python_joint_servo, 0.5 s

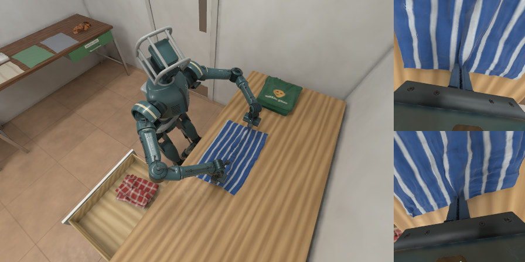R joints 81 41 -97 88 84 -78 -42, 503 -212 837, -1 0 -100, 100 0 -1, 3. L joints 73 46 -84 87 78 -83 -50, 508 260 837, 1 0 -100, -100 0 -1, 2. Torso joints 378. Base. Camera 646 -567 1902, -34 46 -82, 83 55 -4
right.servo_j([1.416, 0.710, -1.686, 1.532, 1.461, -1.359, -0.729])
right.gripper.move(0.003)
left.servo_j([1.267, 0.808, -1.464, 1.515, 1.365, -1.441, -0.866])
left.gripper.move(0.002)
torso.move(0.378)
base.move(0.000, 0.000, 0.000)

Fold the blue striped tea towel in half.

right.servo_j([1.493, 0.727, -1.633, 1.553, 1.516, -1.464, -0.738])
right.gripper.move(0.001)
left.servo_j([1.346, 0.814, -1.415, 1.526, 1.415, -1.550, -0.875])
left.gripper.move(0.001)
